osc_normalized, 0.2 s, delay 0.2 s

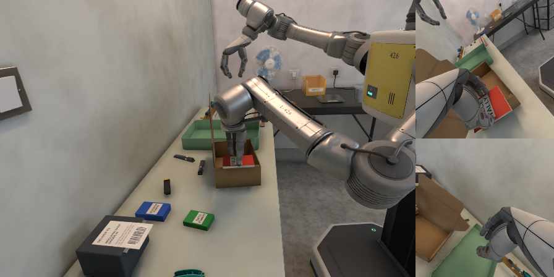R 597 -195 1105, 0 0 -100, 100 0 0, 24, tips 15 31 135, 25 71 135, 6 71 135, -11 72 131. L 619 114 891, 0 -1 -100, 5 100 -1, 52, tips 13 -16 134, 25 -83 136, 7 -86 136, -11 -79 131. Base. Camera 678 844 1257, 5 -93 -38, -100 -2 -9

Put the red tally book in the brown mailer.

[0.000, -0.002, 0.000, 0.000, 0.000, 0.000, 0.54, 0.000, 0.000, 0.000, 0.000, 0.000, 0.000, 0.000, 0.000, 0.000, 0.000, 0.000, 0.000, 0.013, -0.249, -0.105, -0.002, -0.006, 0.043, 0.27, 0.000, 0.000, 0.000, 0.000, 0.000, 0.000, 0.000, 0.000, 0.000, 0.000, 0.000, 0.000, 0.000, 0.000, 0.000]
